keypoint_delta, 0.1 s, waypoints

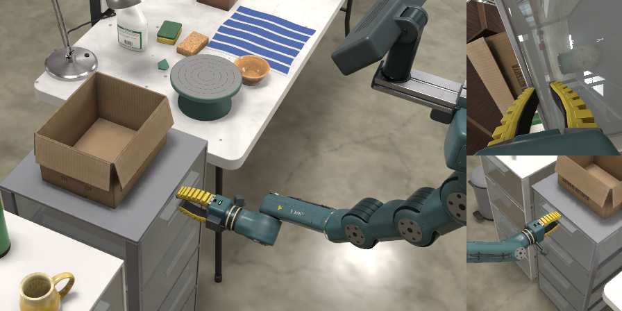R -32 1372 1226, -91 2 41, 2 100 -1, 21. Camera 1557, 5 70 71, 100 -8 0

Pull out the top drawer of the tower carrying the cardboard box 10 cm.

R514498495499520497498480498
